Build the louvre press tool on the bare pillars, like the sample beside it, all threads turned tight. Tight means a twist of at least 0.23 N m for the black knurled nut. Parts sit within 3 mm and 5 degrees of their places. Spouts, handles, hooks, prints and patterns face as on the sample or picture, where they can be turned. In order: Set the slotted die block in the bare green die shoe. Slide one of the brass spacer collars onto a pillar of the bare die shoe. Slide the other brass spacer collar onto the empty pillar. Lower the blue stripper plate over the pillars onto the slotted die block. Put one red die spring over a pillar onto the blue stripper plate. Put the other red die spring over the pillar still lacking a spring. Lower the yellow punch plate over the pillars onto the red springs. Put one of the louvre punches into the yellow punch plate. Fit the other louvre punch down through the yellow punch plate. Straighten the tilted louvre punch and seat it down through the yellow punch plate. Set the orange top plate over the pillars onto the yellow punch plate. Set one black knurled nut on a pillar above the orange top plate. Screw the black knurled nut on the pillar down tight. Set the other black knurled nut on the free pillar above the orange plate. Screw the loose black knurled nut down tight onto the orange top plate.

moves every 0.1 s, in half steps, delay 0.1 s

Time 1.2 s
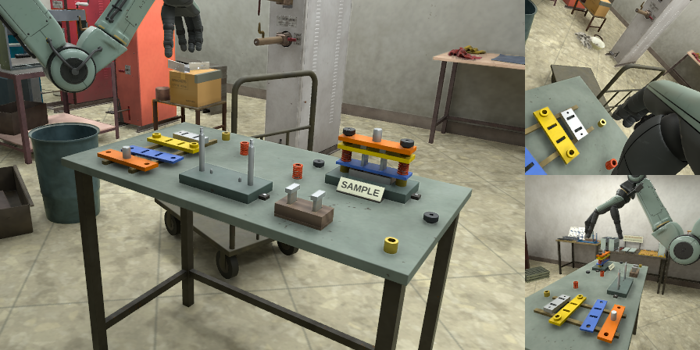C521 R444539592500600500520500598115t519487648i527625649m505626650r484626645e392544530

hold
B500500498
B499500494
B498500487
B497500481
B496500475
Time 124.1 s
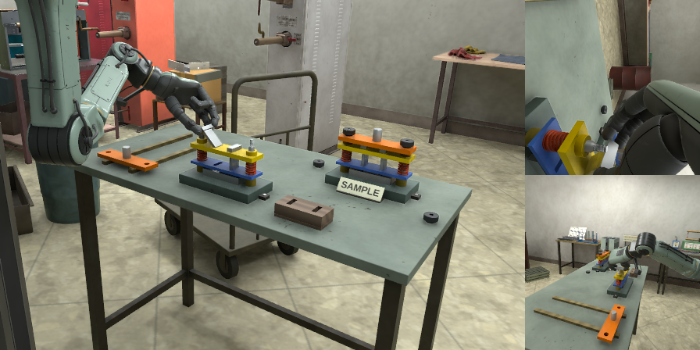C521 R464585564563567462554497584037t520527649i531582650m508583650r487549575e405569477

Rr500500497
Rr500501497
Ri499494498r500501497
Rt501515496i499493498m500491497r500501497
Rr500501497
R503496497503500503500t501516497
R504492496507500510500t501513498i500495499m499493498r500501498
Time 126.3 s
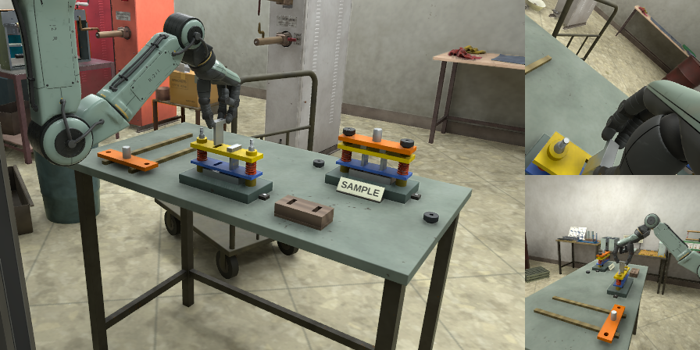C521 R474578557505600504555494583035t520528649i531581650m508583650r487551567e403569481

R499500501499494499500
R500502500497490500500
R500506500497492500500
R500508500
R500508500
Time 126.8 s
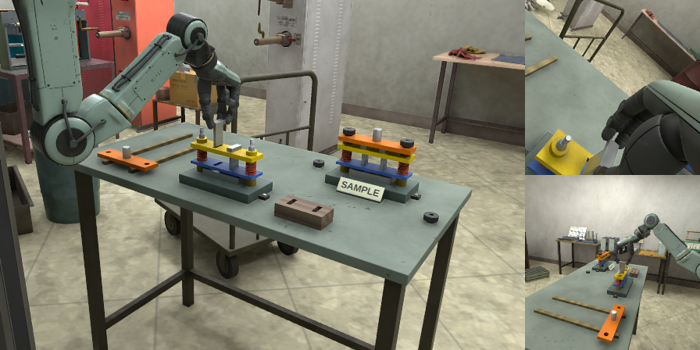C521 R474578558505600503551495586035t520528649i531581650m508583650r487551567e404569482

R500508500
Rt499514497
hold
hold
R500514500
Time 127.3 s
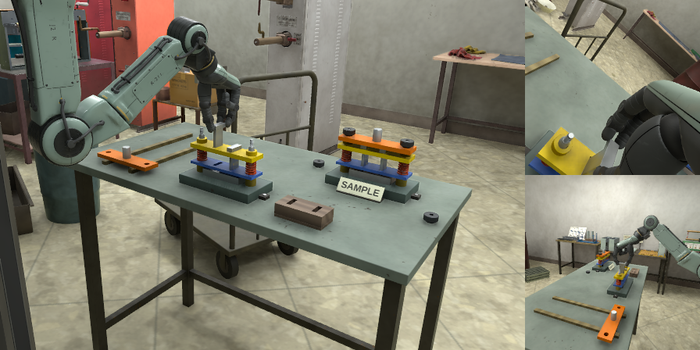C521 R474580558505600503551495586035t520528649i531581650m508583650r487551567e403569481

R500528500
R499536499501498499500
R499536499
R500530500
R500524500
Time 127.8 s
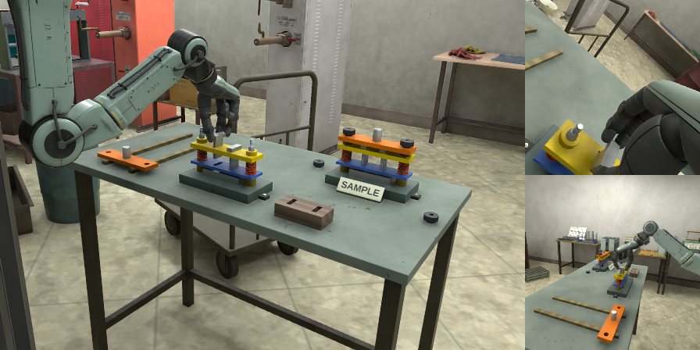C521 R473588558505600503550495586033t520528649i531578649m508583650r487551567e400569478

R500516500
R500512500t498514497
R500506500
hold
hold
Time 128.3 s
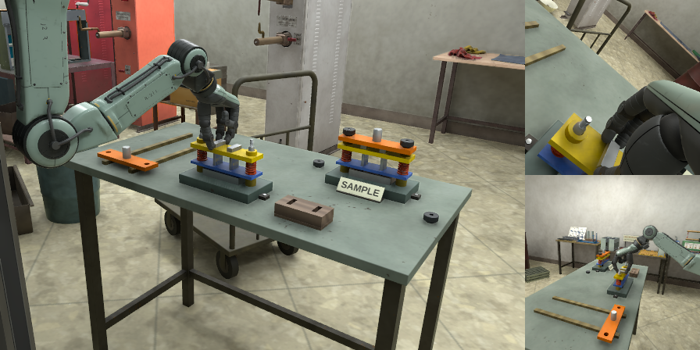C521 R473592558505600503550494586033t519528649i531578649m508583650r487551567e398569477

R501504499t499511498i499499500m501492498
R501502499t500504499i500499500m500497499
Rt500499500i500501500m500501500
hold
Rt500499500i500502500m500501500
Rt500499500
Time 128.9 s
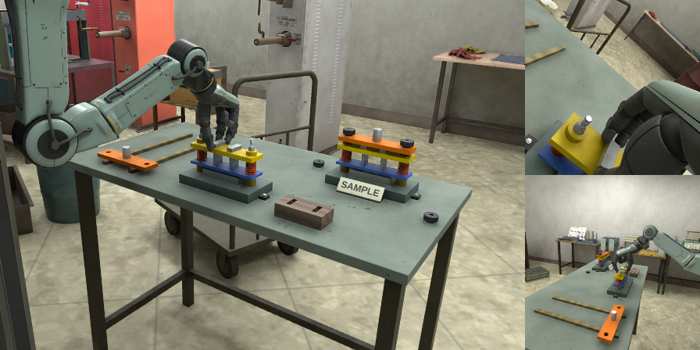C521 R473592558505600504550494586037t519526649i531579649m508585651r487551567e398569477

Rt500497500i500504500m500503500
Rt500493500i500512501m500507500r500499503
Rt500492500i499515501m500507499r500497507
Rt500496500i499515501m500504499r500497508
Rt500499500i500505500r500498508
Rt500502500i500499500m500499500r500500505
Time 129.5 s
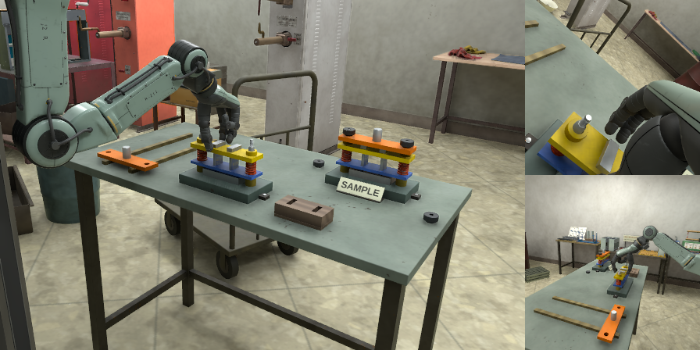C521 R474592557505600503550494586055t519519649i530594650m508592650r487548575e398569477

R499498501r500500504
R500496500t500501500
R500492500i500499500
hold
hold
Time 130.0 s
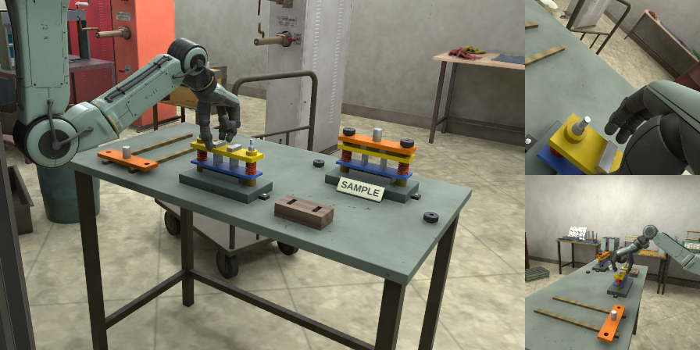C521 R473591558505600503550494586051t519521649i530592650m508591650r487548580e398569477

hold
R496482501t500503500i500497500m500496500
R486466505t500505500i500495500m500495500
R457460519499502501500m500495500
R427462531t500504500i500495500m500496500
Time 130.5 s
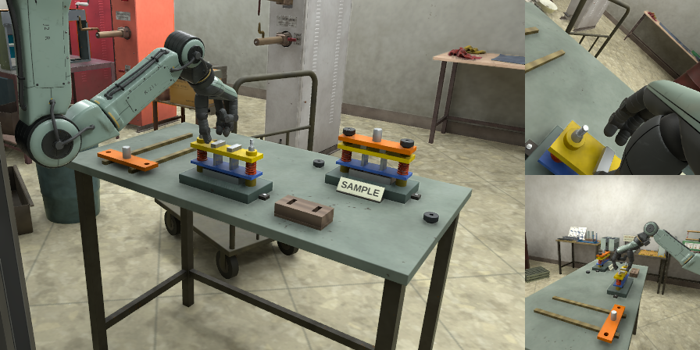C521 R471586559505600503550494586045t519524649i530588650m508587650r487548580e399569477

R414474535499502501500t500499500i501500500m501500500
R413486534t501509498i500495499m500495498r500500499
R416494534500502503500t500501500i500498500m500499500r500501500
R419502534498502504500t500503500m500498500
R419508534t501512498i499494499m500494499r500500498
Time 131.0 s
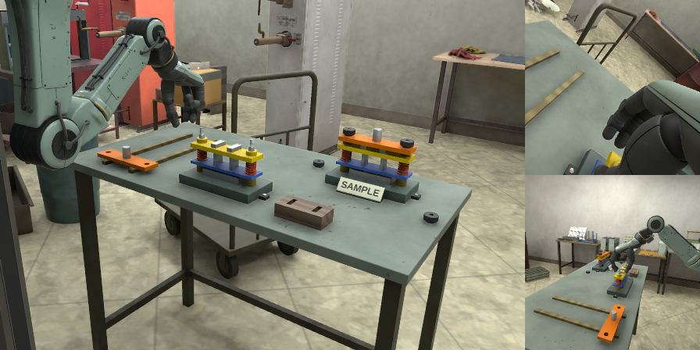C521 R447581568505600502553496585035t520529648i531583650m508583649r487549579e400569473

R417514535500500503500t500500501i500501500m500500501r500500501
R417518535501502504500i500501500
R416524534500502506500t499493501m500504501r500500501
R414530535498502504500
R414536535
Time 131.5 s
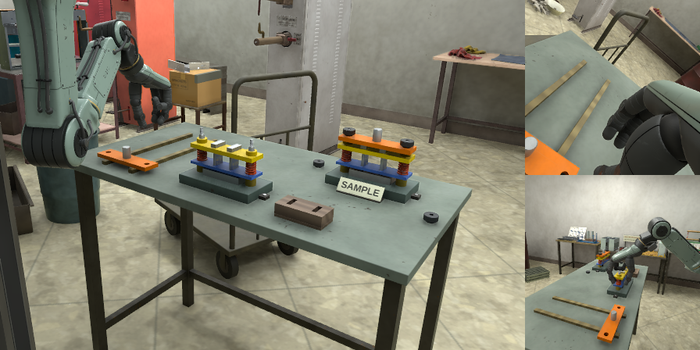C521 R424586578502600501554498584035t520529649i530583650m508583650r487549580e404569473

R416544534500502503500
R430544528
R456540517498500504500
R480528508
R494512503
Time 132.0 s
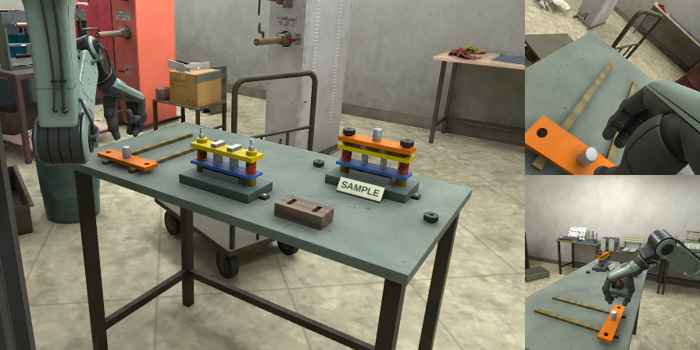C521 R406597585501600499556500583036t520529648i530583650m508584650r487549579e406569478

R500502500501500501500
hold
hold
R501514510
R502530517
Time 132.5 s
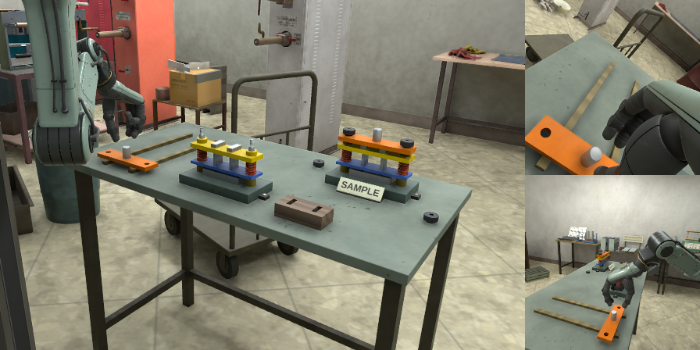C521 R405599585500600500556500583036t520529648i530583650m508584650r487549579e407569477

R503544514
R501550507
R501542501
R500528500
R499512499
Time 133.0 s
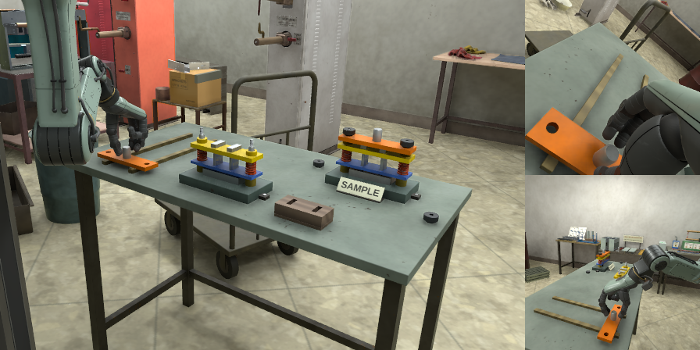C521 R406610588500600500556500583036t520529648i530583650m508584650r487549579e406569477

hold
R500500500
hold
Rt500501500i500499500m500498500
Rt500505500i500496500m500495500
Rt500508500i500493500m500492500
Rt500511500i500490500m500490500
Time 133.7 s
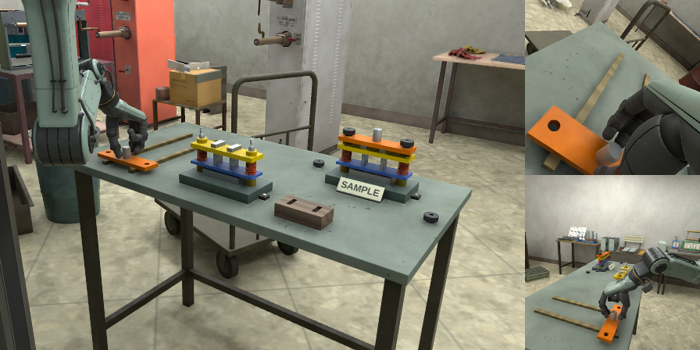C521 R406611588500600500556500583033t520530648i530582650m508582650r487549579e407569477

Rt500504500i500495500m500499500
Rt501508498i500497499m500496498r500500499
Rt502522492i499493497m499491495r500500497
Rt504536484i498485494m499483492r500500496
Rt504537483i498484494m499484493
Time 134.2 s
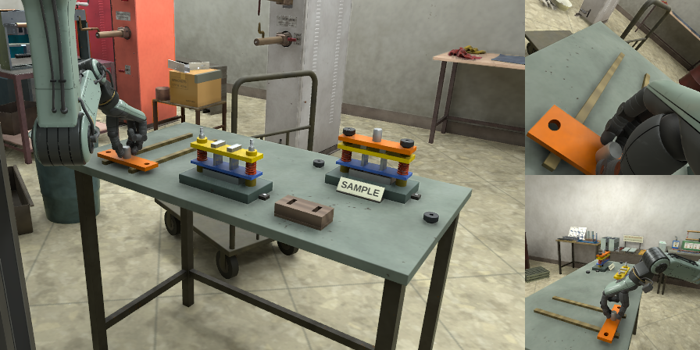C521 R405611588500600500556500583016t520538648i530574649m508573648r487549578e407569477

Rt504537483i497483494m500483493r500500497
Rr500500497
Rr500500497
R501496504r500501497
R500488503r500501497
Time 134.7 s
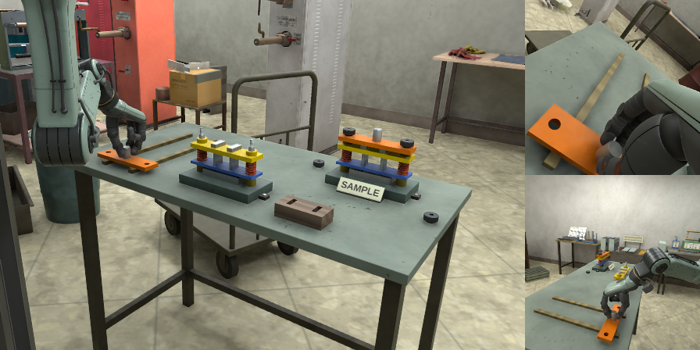C521 R405611587500600500556500583013t521540648i530572649m509572649r487549573e407569476

R501474501
R504452502i497482493m498482491r500501497
R509432497
R521410491
R537406484t503535484r500502498
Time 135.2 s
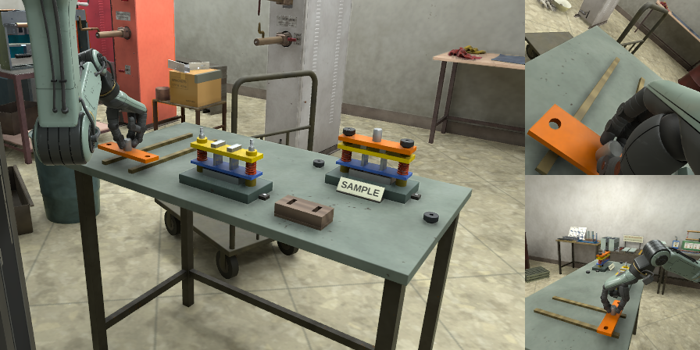C521 R407601587500600500555500583013t521541647i530573649m507572649r487550569e406569478

R554412476
R569420467
R579430463
R584438461
R584448461
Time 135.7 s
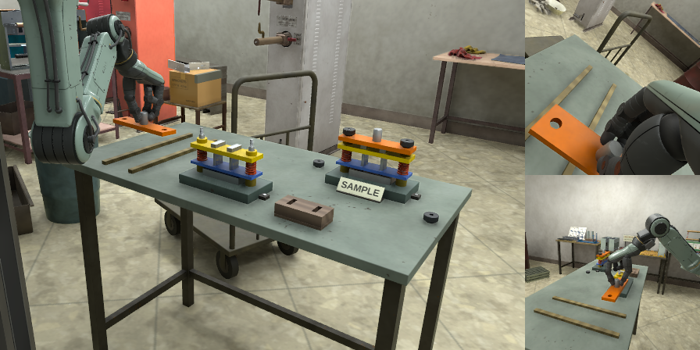C521 R423582580500600500555500583013t520541647i530573649m507572649r487552567e405569479

R583458462
R581466461
R581470461
R581474461
R583478462
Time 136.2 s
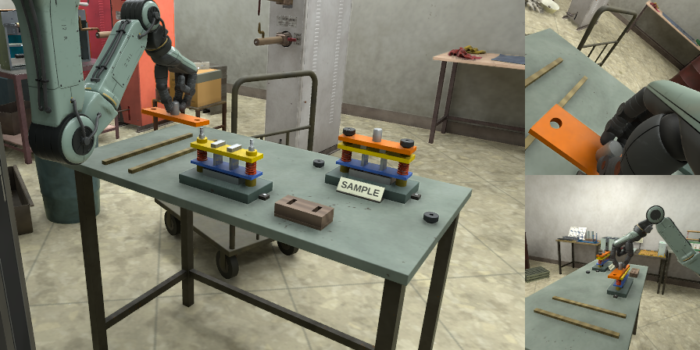C521 R446573569499600500555500583013t520541647i530573649m507572649r487552567e405569481

R584484461
R584490461t502534485
R581494464
R569500467
R554504473
